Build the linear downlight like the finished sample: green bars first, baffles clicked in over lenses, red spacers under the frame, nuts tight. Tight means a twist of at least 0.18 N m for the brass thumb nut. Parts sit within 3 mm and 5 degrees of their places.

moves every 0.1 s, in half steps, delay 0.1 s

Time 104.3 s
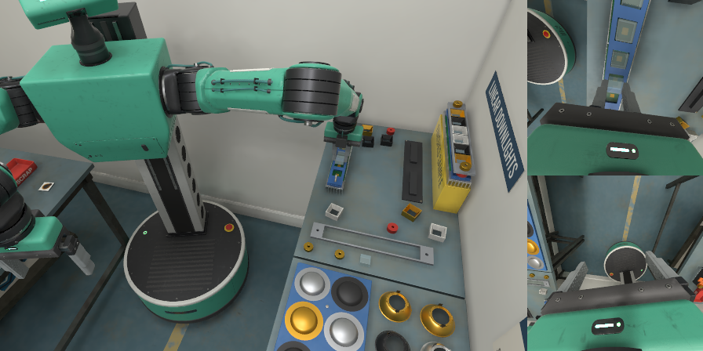C547 R399633320500600501400500497110e311589352 L551696450500600500595499468027e515587384

L499512502
L499514502
L499514502
L499512502
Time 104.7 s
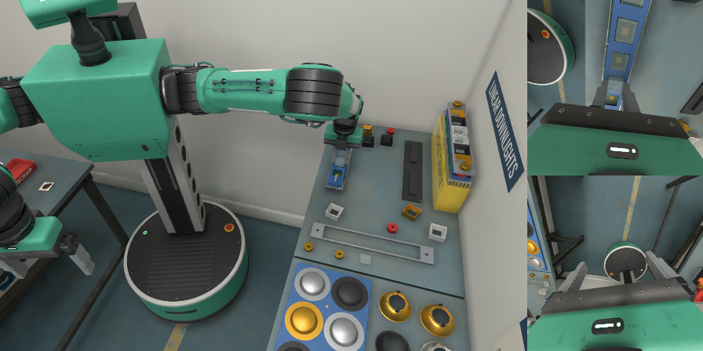C547 R399633320500600501400500497110e311589352 L551698450501600500595499469027e516588384

L499508502
L498504499
hold
L498498501
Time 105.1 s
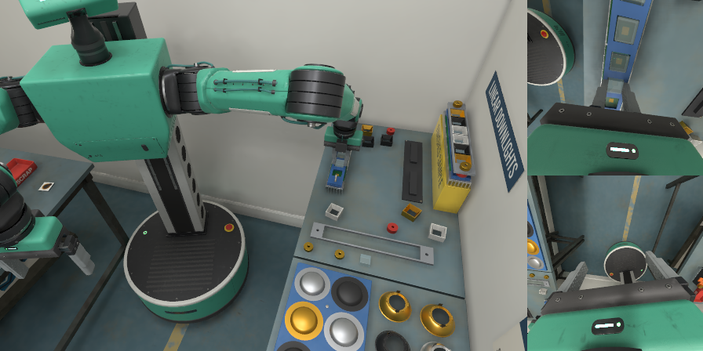C547 R399633320500600501400500497110e311589352 L551700450500600500595499468027e517589385

hold
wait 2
L499498502500500500511
hold
hold
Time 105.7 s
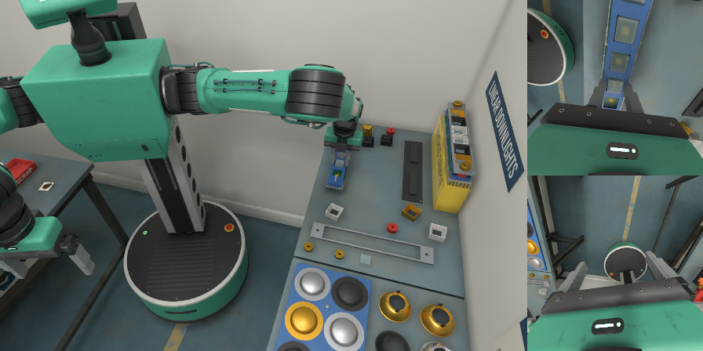C547 R398633320500600501400500497110e311589352 L551700450500600500595500468038e517589385

L498498501
L498490501
L498476501
L499456489500500500503
L499436468
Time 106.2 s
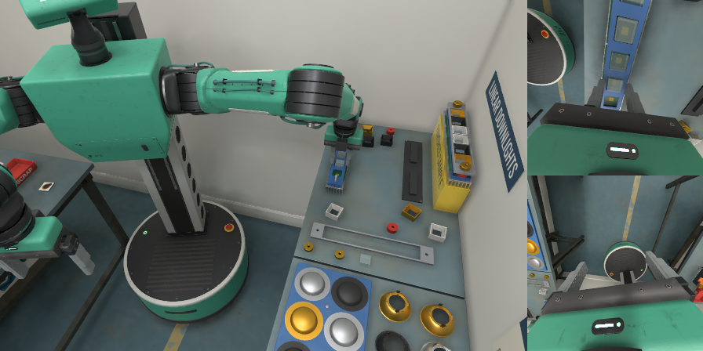C547 R399633320500600501400500497110e311589352 L551698450500600500595500468038e516588384

L499438437
L501460411500498500500
L503484395e426494447
L503496388499498502500e428500452
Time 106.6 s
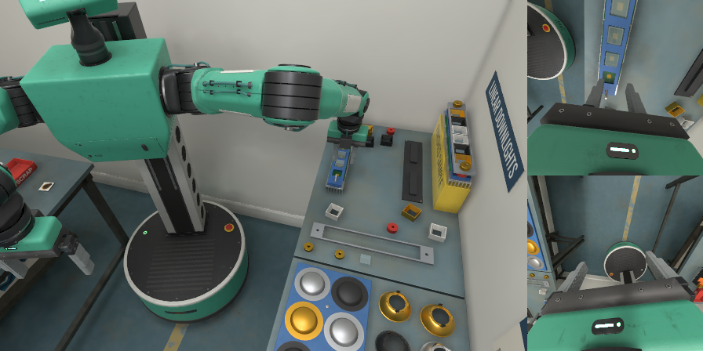C547 R398633320500600501400500497110e311589352 L552688438501600500595499469041e504584375

L503498388e432506455
L503498390500498500500e433512458
L503498388498496499500e436514461
L503498388e441518466
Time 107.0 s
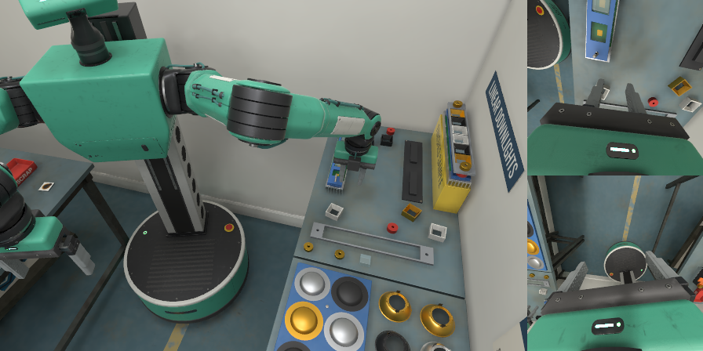C547 R399633320500600501400500497110e311589352 L553687414500600501595500470041e490584366

L503498388498498499500e446520470
L503498390500498500500e450522473
L501498388e457522477
L503500388498498499500e462526479
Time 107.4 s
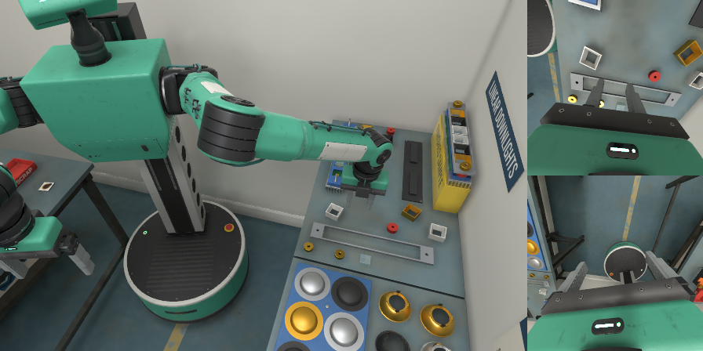C547 R399633320500600501400500497110e311589352 L554687391500600501596500472041e478588360

L503512395498498499500e473534480
L502530407e484540483
L502540430
L501538461
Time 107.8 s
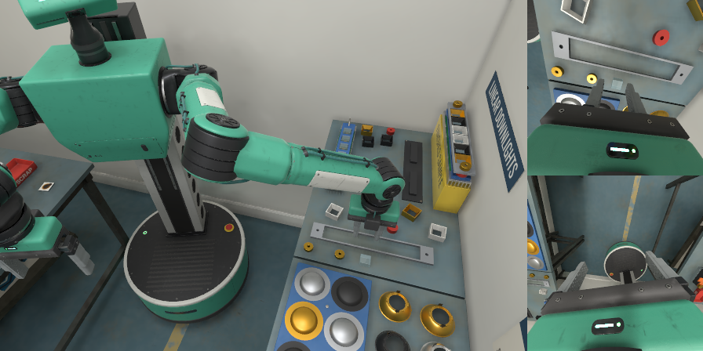C547 R398633320500600501400500497110e311589352 L555691368500600501596500474041e472594356

L501524484
hold
hold
hold
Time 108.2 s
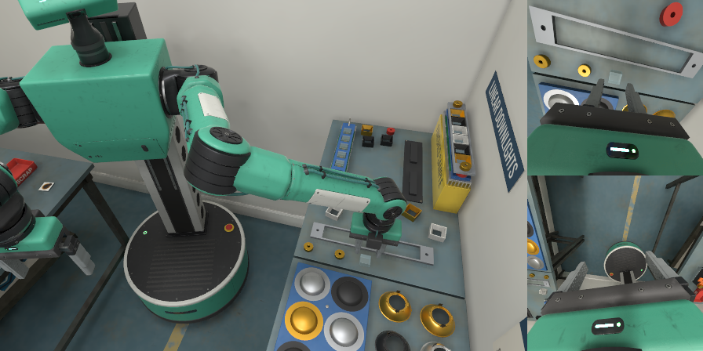C547 R399633320500600501400500497110e311589352 L555697363500600500596500474041e472599354

L498498501
hold
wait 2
L499508504
L499520504500502500500
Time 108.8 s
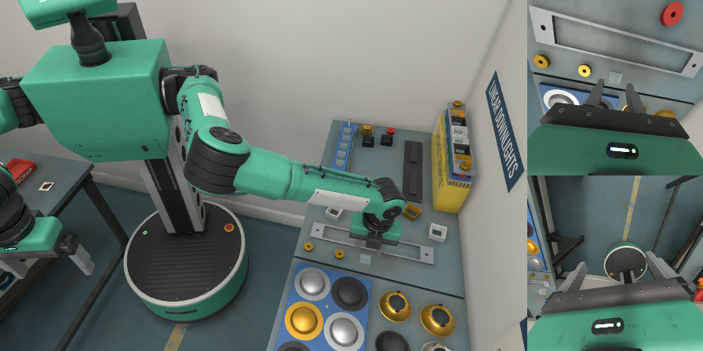C547 R398633320500600501400500497110e311589352 L555697363500600500596500473041e472599354

L499536502500506500500
L499542502500506500500e513526498
L499536502500504500500e513520499
L497520503
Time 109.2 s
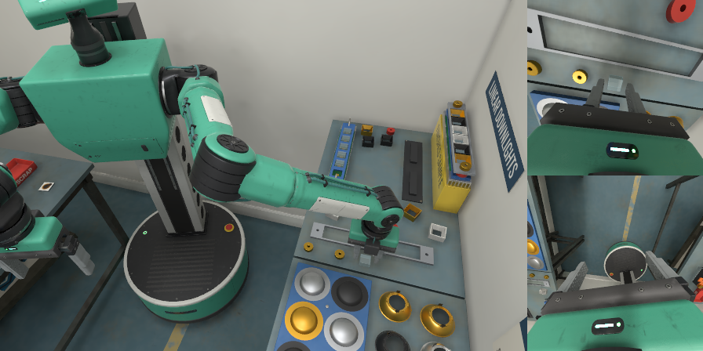C547 R399633320500600501400500497110e311589352 L555705363500600500596500470041e474603354

L498508501
hold
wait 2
L499496502500500500482
hold
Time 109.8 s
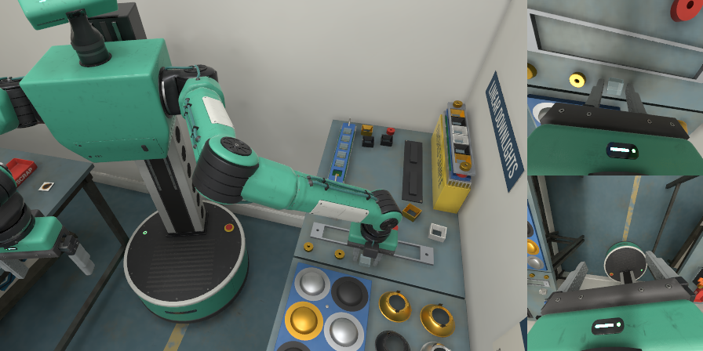C547 R398633320500600501400500497110e311589352 L555707363500600500595500470041e475605354

hold
hold
L498490501
L498476501
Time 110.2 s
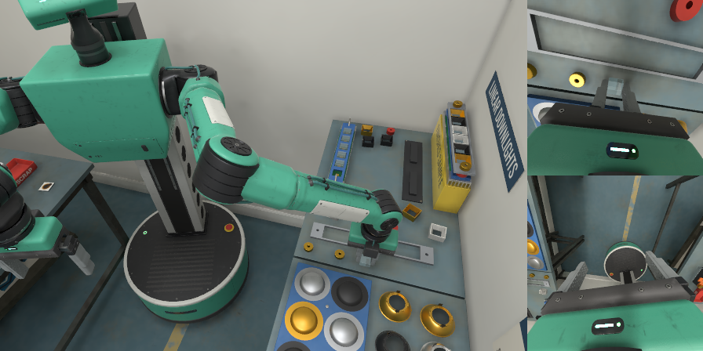C547 R398633320500600501400500497110e311589352 L555707363500600500595500470027e475605354

L497452503
L497426510
L496406520e483444510
L494400536
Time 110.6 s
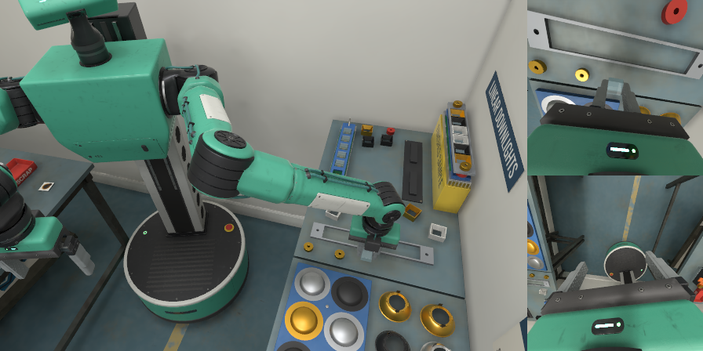C547 R399633320500600501400500497110e311589352 L555698363500600500595500470027e473600354

L493418560
L490450585500502500500
L489476603e516466517
L489490609e526472518
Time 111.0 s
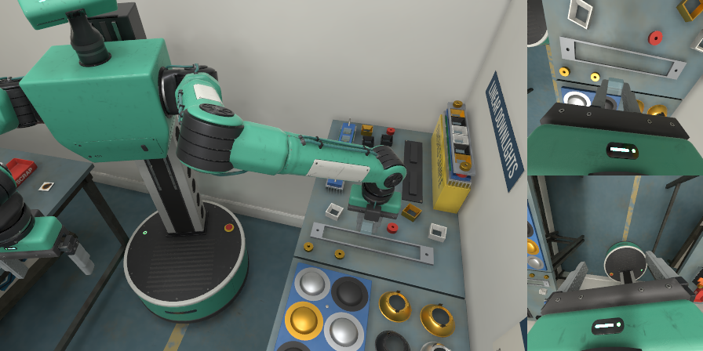C547 R398633320500600501400500497110e311589352 L554682375500600500595500470027e471588357

L489496611e534476520
L489498611e536484519
L487498611e541484522
L486498613e545484525
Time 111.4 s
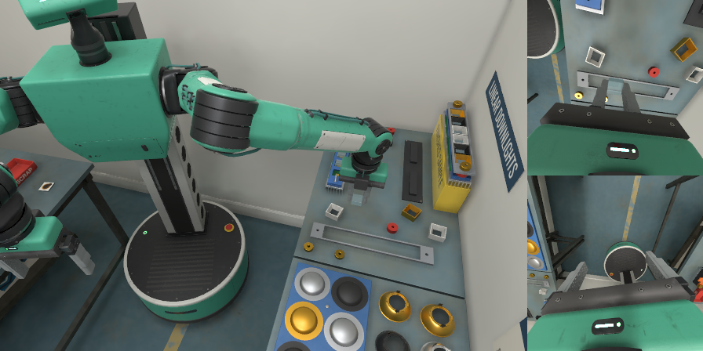C547 R399633320500600501400500497110e311589352 L552681397500600500595500469027e478582362

L487498611e550484529
L489498611e555488533
L489500609e558492536
L487508609501502498500e564498539
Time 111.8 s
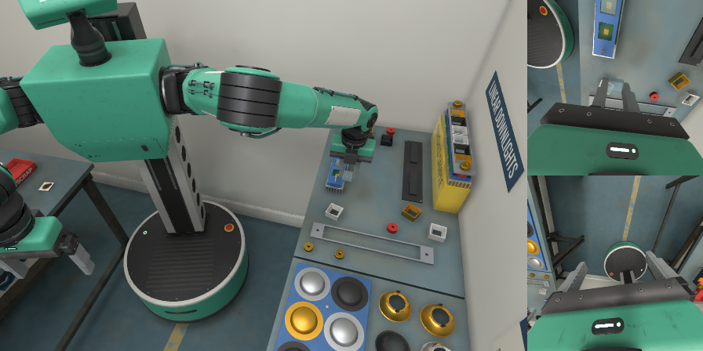C547 R398633320500600501400500497110e311589352 L550681420500600500595500469027e489578369

L488528590e564508537
L493558560e564524531
L496568530502500501500e550532521
L499554512
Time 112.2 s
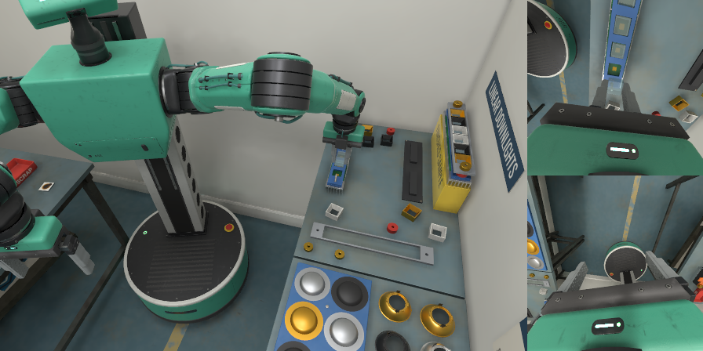C547 R398632320500600501400500497110e311589352 L548685437500600499595500468027e503579377

L497530503
hold
hold
hold
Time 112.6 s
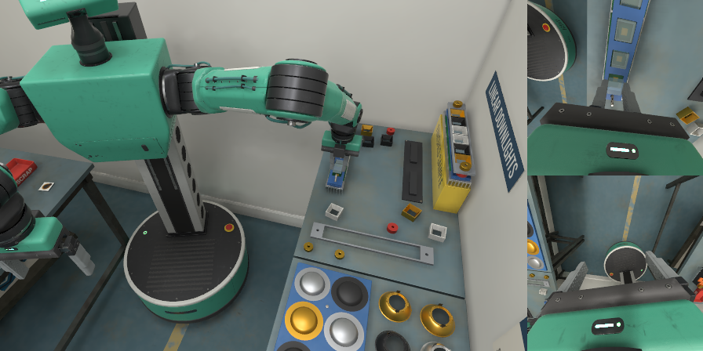C547 R399633320500600501400500497110e311589352 L548696440500600500595500468027e508583379

hold
hold
hold
L499498502
